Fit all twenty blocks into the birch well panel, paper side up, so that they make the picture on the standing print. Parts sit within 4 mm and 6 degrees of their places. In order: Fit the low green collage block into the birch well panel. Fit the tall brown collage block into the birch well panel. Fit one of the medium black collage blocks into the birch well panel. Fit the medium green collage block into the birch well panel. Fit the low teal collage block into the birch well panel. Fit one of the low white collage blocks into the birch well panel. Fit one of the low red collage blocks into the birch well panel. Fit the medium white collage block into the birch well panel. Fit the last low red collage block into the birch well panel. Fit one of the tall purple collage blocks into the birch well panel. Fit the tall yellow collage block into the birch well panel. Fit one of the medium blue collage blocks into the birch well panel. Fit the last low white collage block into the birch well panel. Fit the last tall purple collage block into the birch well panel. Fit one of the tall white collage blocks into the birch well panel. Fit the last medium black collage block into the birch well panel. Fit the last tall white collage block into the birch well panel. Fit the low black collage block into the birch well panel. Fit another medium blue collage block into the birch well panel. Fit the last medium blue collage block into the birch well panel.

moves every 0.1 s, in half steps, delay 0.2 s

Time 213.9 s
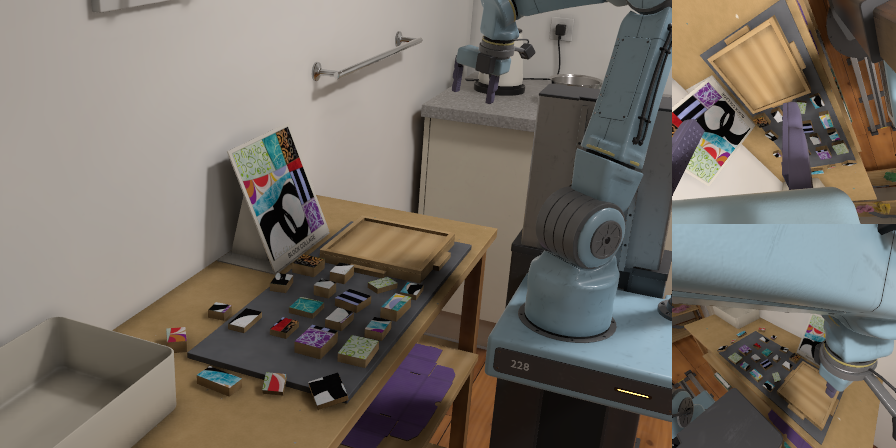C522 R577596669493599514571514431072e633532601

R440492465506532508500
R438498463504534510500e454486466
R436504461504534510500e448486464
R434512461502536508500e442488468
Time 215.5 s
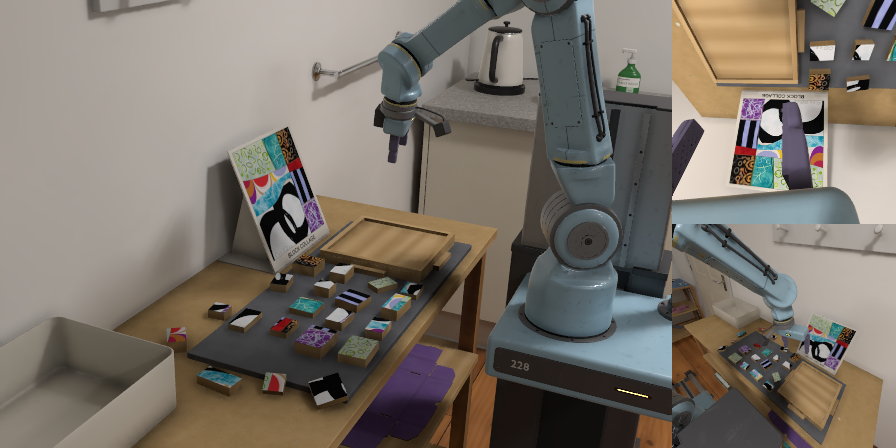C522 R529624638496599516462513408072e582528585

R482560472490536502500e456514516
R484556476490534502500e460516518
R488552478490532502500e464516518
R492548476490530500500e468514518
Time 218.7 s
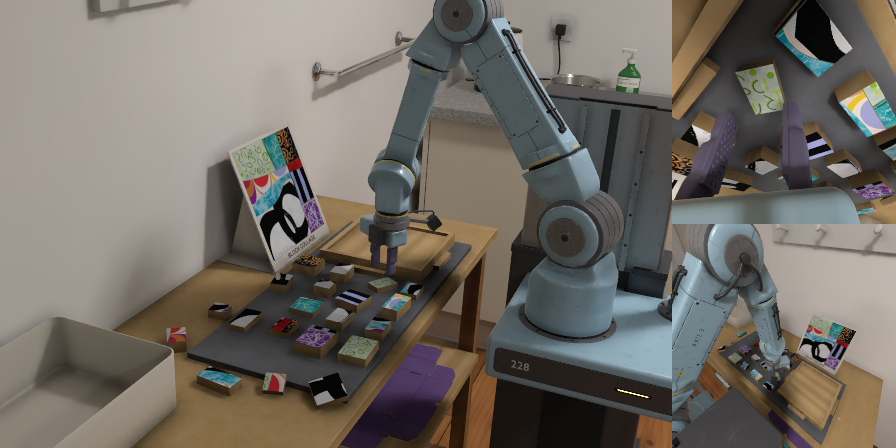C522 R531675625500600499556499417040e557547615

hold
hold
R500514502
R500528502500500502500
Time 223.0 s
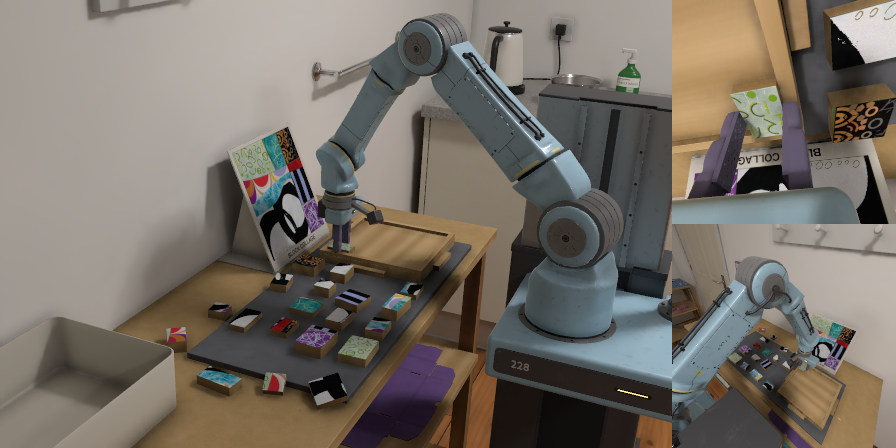C522 R506676658500600499457499410032e545561624

hold
R500502498500500500510
R500502498500500500506
hold
hold
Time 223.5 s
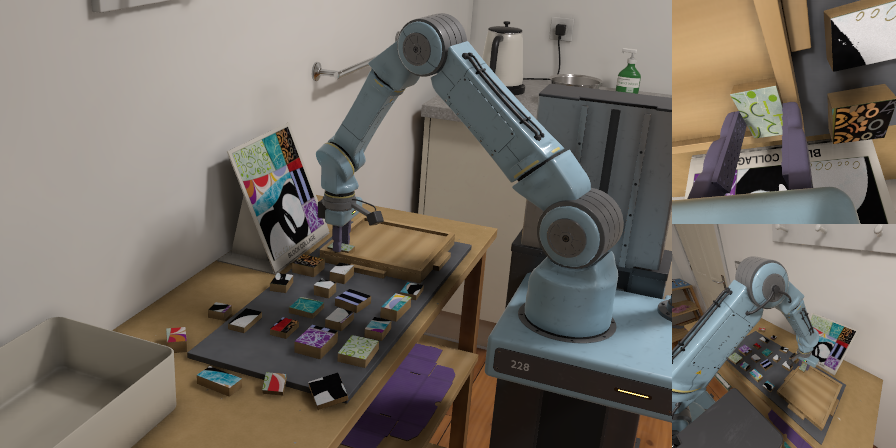C522 R506676657500600499457499410036e544561624

hold
R498496500
R498488498
R498476498
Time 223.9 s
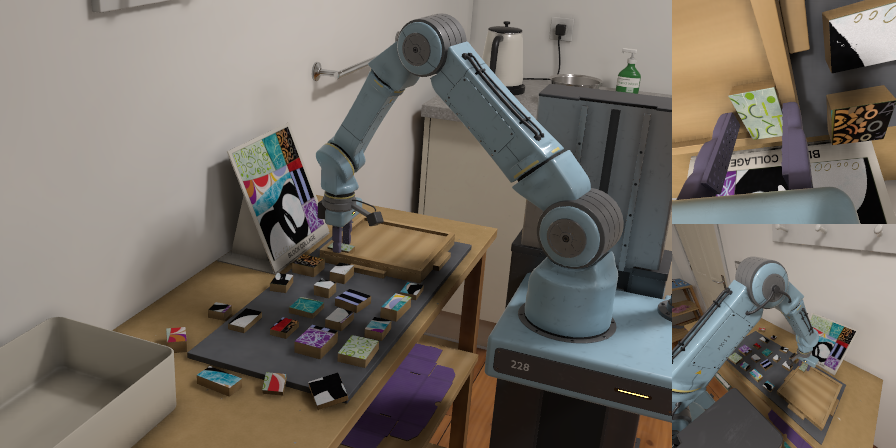C522 R506676657500600499457499410038e545561624

R492470492
R472472476
R452480458500500500518
R438490445
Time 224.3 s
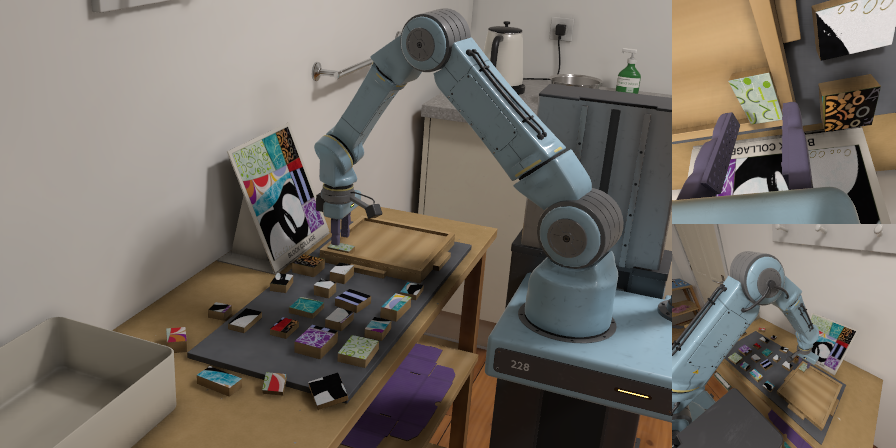C522 R504671656500600499457499410038e546559622

R440502445
R448514454
R462520466
R478520480
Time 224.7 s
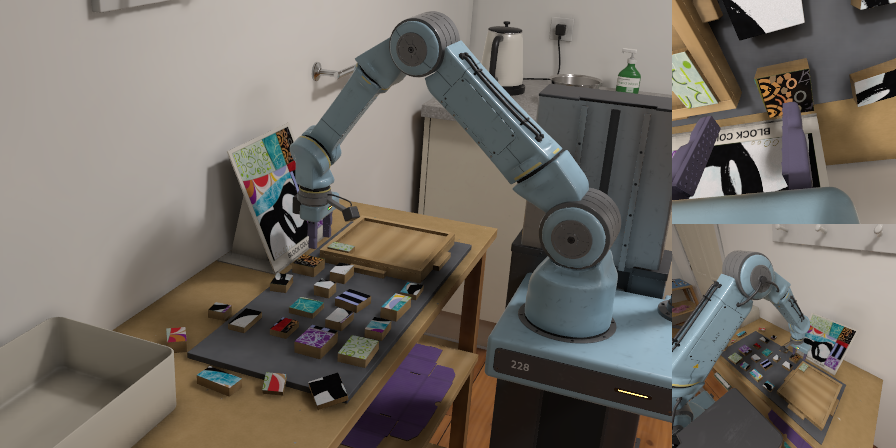C522 R491671643500600499457499410056e538560613

R492518492
hold
hold
hold
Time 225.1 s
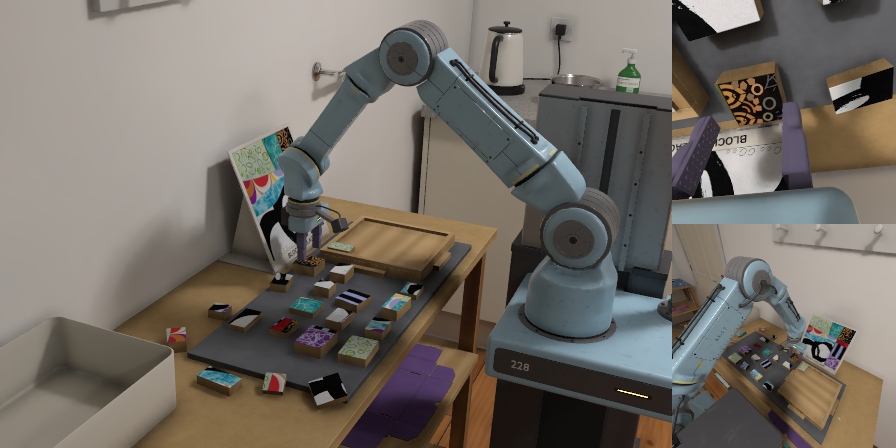C522 R488674641500600499457499410056e536563612

R500512500498500502500
R500524500
R500526502
R500520500
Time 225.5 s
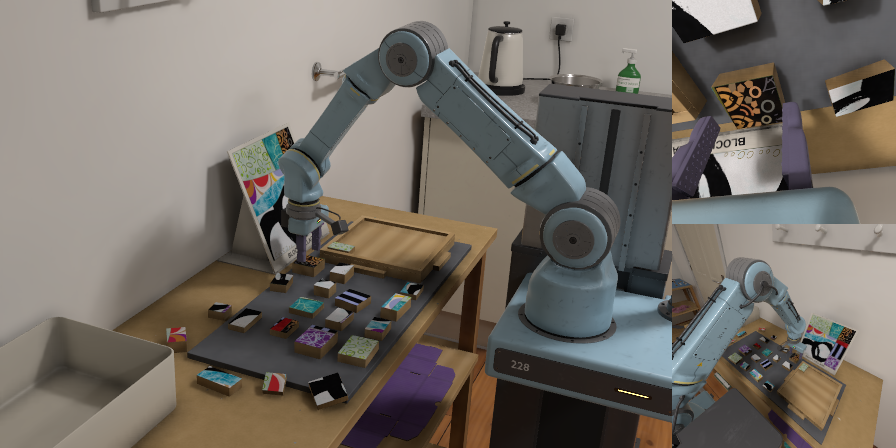C522 R488676641499600498457498410056e535563613

R500512500
R500506500500500500490
hold
hold
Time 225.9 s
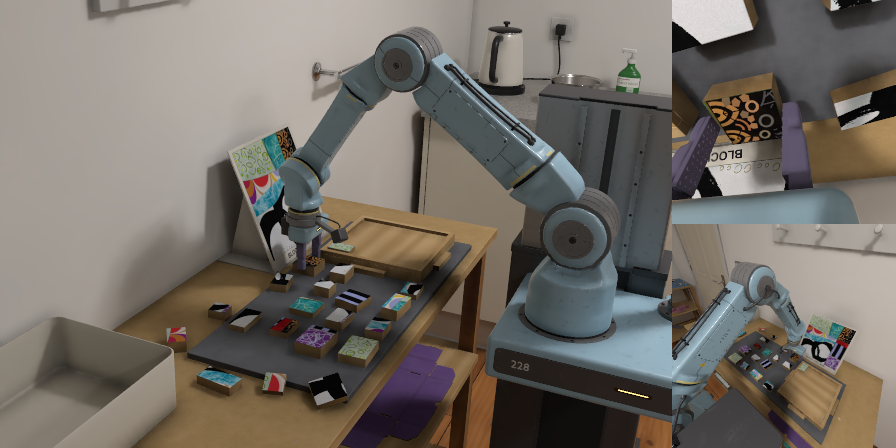C522 R488679641499600498457498410056e534566614

hold
R500500500500500500493
hold
R500498500
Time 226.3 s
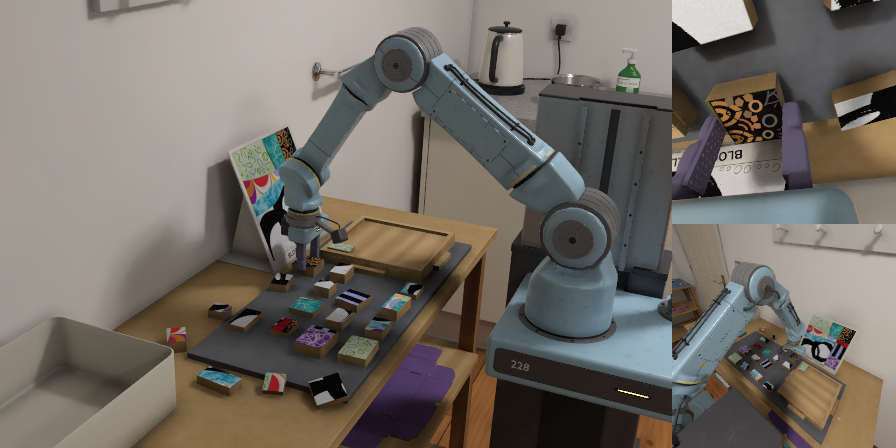C522 R488679641499600498457498410049e534566614

R500484500500502500500
R502468502500506500500
R508452510500522500500
R514446520500542498500
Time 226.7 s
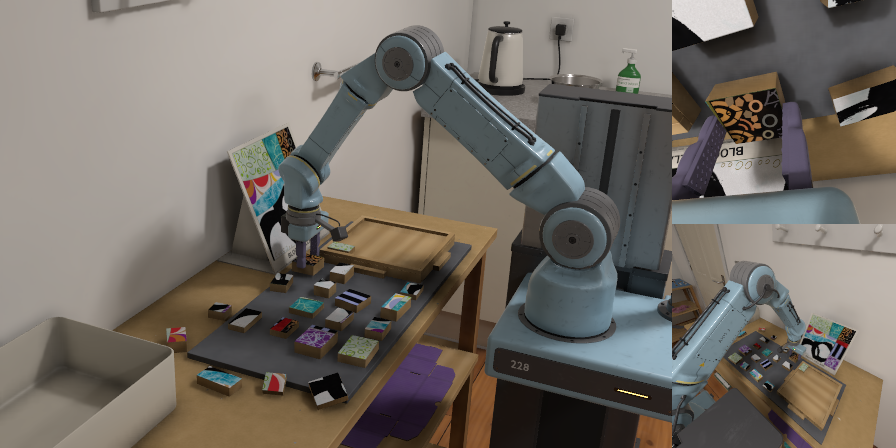C522 R488676641499600498455498410049e535564613

R522456534500562498500
R528476544500574500500
R532490552500580500500
R534496554500580500500
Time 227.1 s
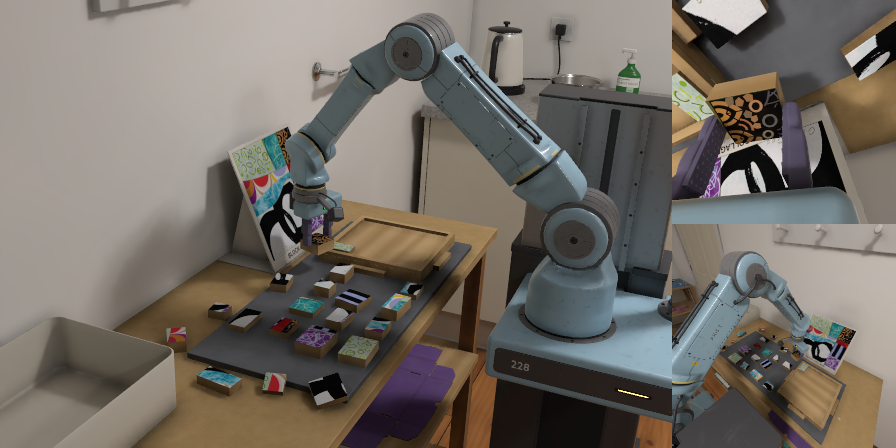C522 R492668646499600498427499432049e538560610

R534500554500582500500
R534500554500582500500
R534500552500580500500e496510514
R534500552500582500500e496512514
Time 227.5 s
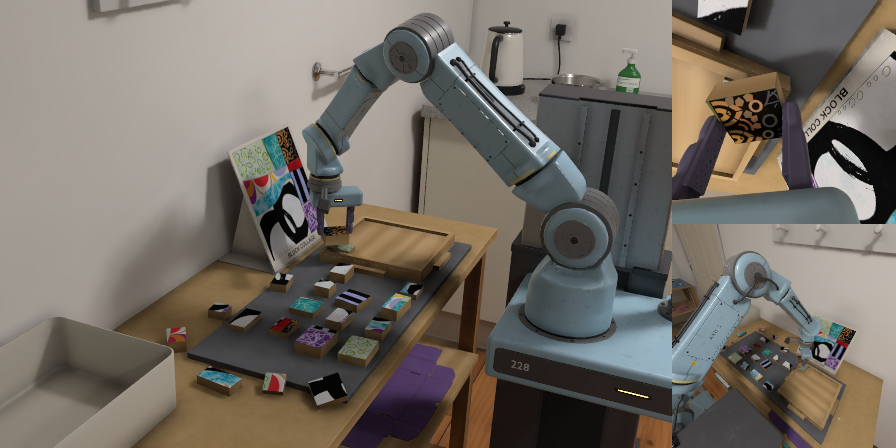C522 R500667660499600498400499494049e537561612

R534500552500580500500e492516512
R534500552500582500500e490518512
R534500552500582500500
R536500552500582500500
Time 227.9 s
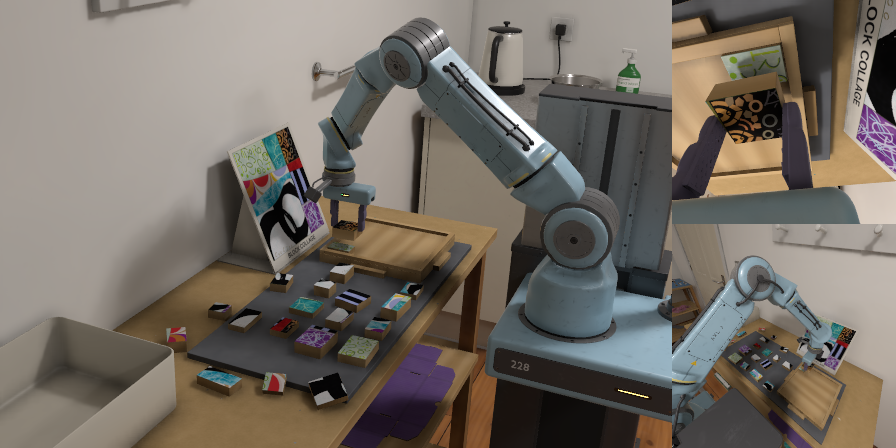C522 R507667671499600499415500553049e536564615

R536500552500580500500
R534500552500580500500
R534500552500582500500
R534500552500582500500
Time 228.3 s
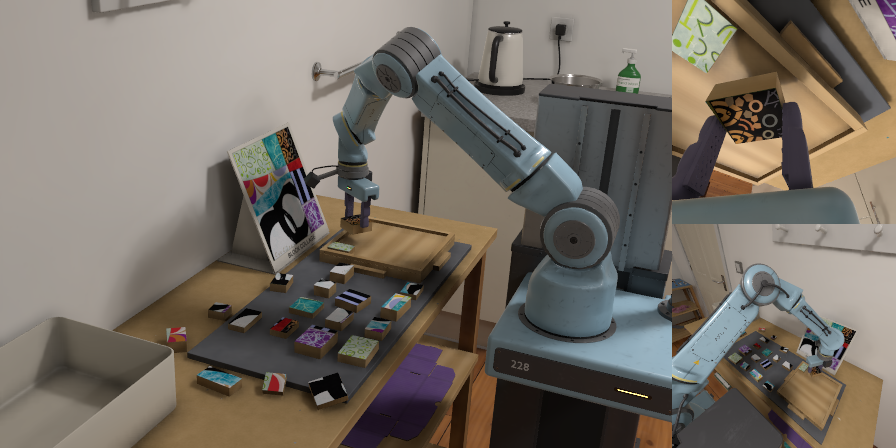C522 R514667683499600499462501592049e533570618

R534500552500580500500
R534502552500576500500
R536506556500562500500
R536512556500546500500
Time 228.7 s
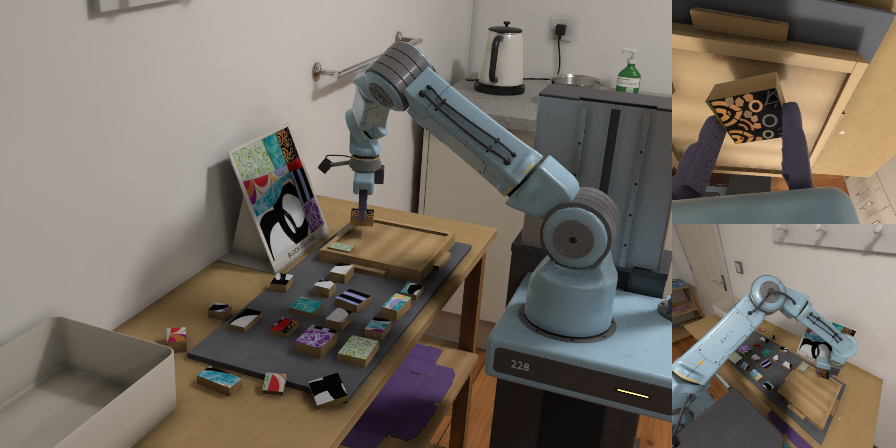C522 R521667694499600499521502598049e530577623

R526518540500524500500
R514520522502508500500
R506514508
hold
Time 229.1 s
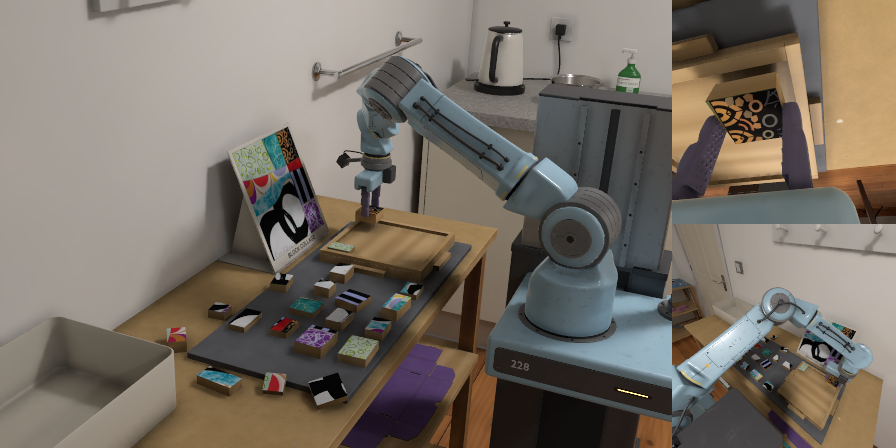C522 R527670703499600498542502591049e531583629

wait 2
R500500500
R502502500
R502506500
R500508500
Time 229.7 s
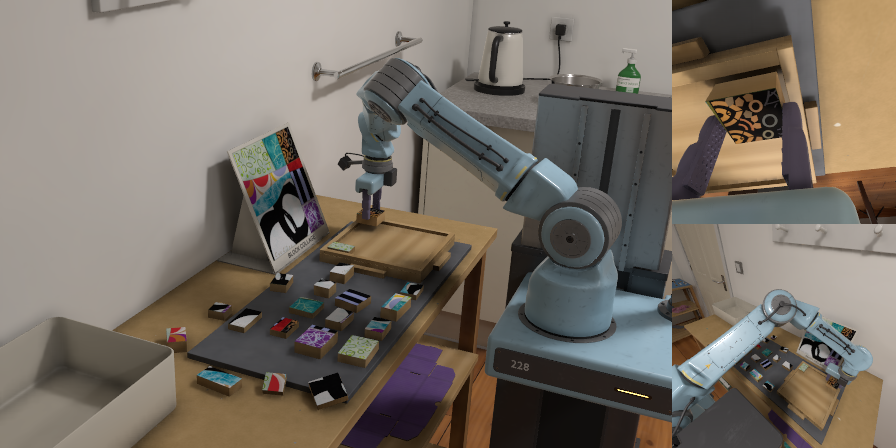C522 R527672703498600499542501591049e531584630

R500508500
R500506500
R500506500
R500508502
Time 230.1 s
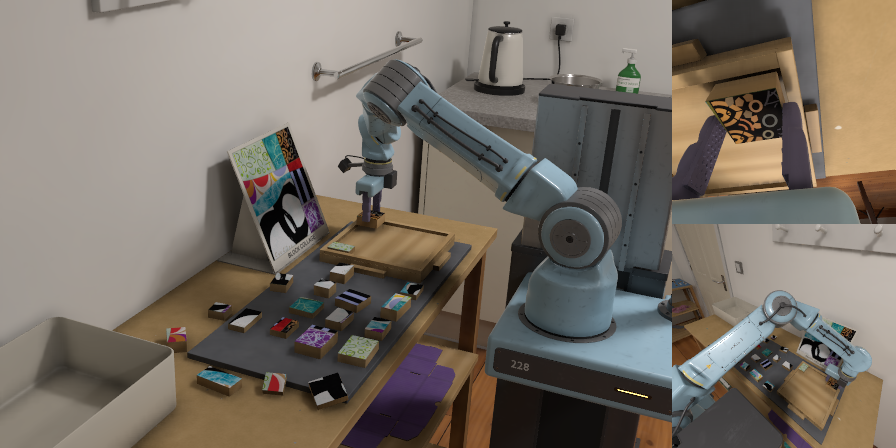C522 R527673703498600499542501591049e531585631

R498510506
R498508504
hold
R500502500
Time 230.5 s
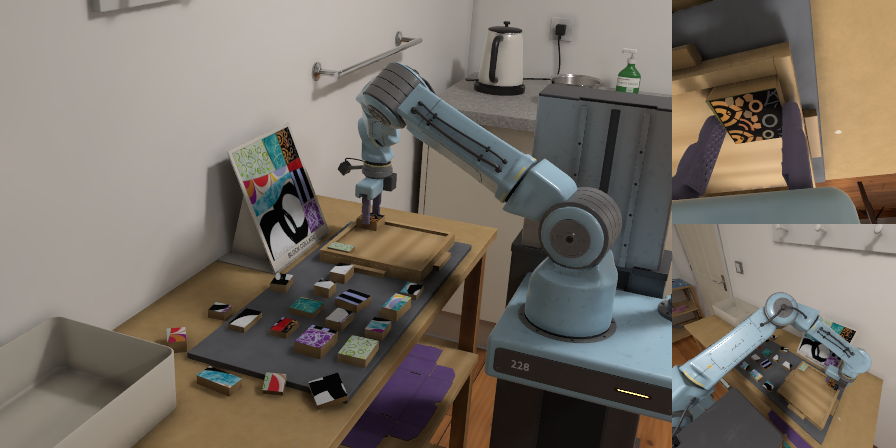C522 R527675704499600499542501591049e530586632

hold
hold
R500502500500500500510
R500502500500500500506
hold
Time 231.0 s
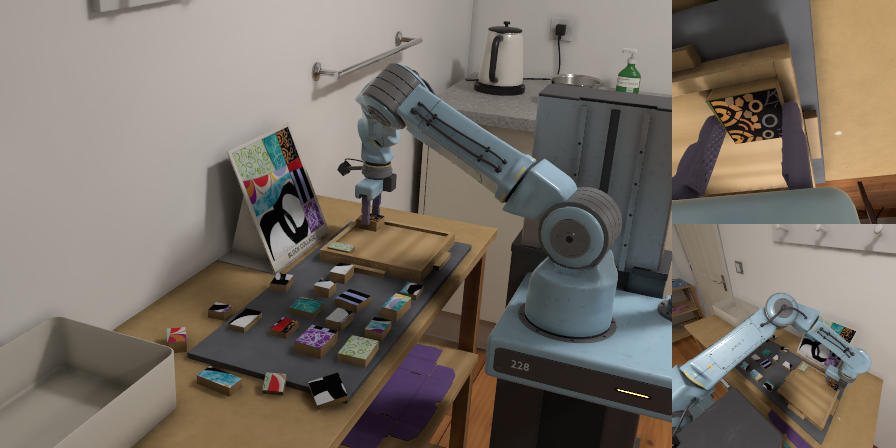C522 R527675704499600499542501591050e530587632

hold
R500498502
R500496502
R502486502
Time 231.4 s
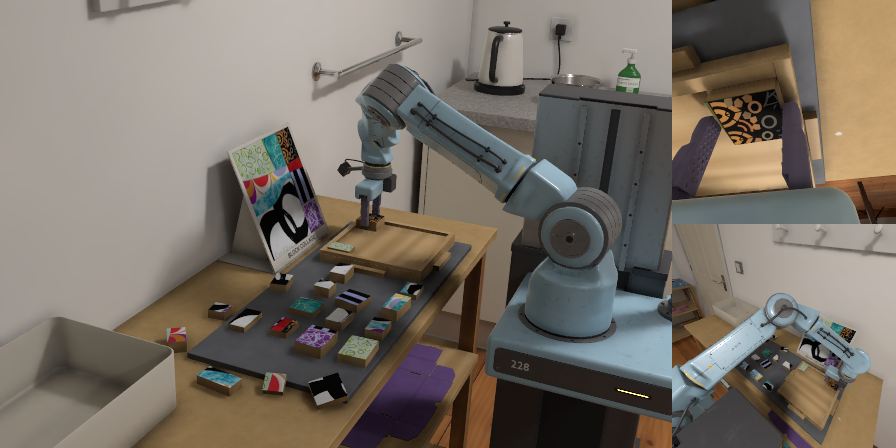C522 R527675704499600499542501591055e530587632

R502470500
R494462482
R480470448
R469480414500498500484
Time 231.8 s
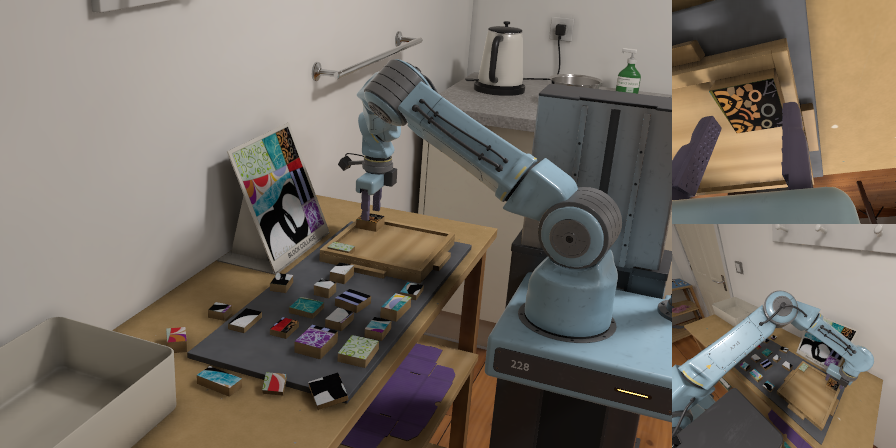C522 R527670703499600499542501591055e531583630

R463492392e479456412
R461498382500498500500e481458406
R457500376500496500500e481466402
R453500376e485472400
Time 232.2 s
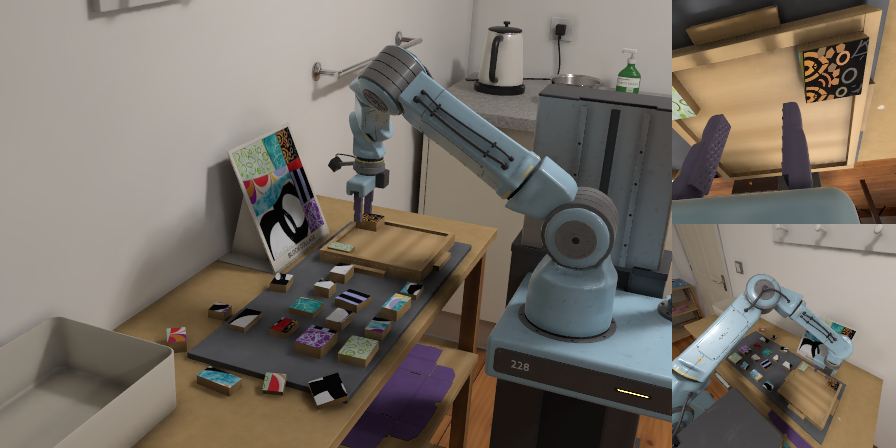C522 R519667681498600499541501591039e527574612

R449500380498498498500
R443500388498496498500
R433500389
R425500395500496500500
